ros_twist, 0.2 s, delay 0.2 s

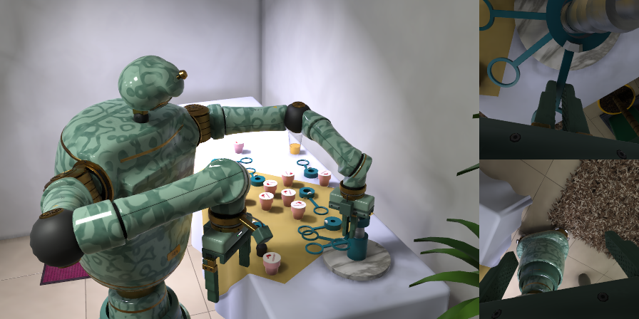R 480 -241 310, 0 -1 -100, 0 -100 1, 110. L 570 257 146, 0 0 -100, 100 -8 0, 9. Base. Camera 885 -908 928, -44 79 -43, 88 48 -2

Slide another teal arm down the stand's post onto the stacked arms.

right_twist: {linear: {x: 0.000, y: 0.000, z: 0.000}, angular: {x: 0.00, y: 0.00, z: 0.00}}
right_gripper: {position: 0.110}
left_twist: {linear: {x: -0.003, y: 0.002, z: -0.069}, angular: {x: -0.01, y: 0.01, z: -0.04}}
left_gripper: {position: 0.000}
cmd_vel: {linear: {x: 0.000, y: 0.000}, angular: {z: 0.00}}
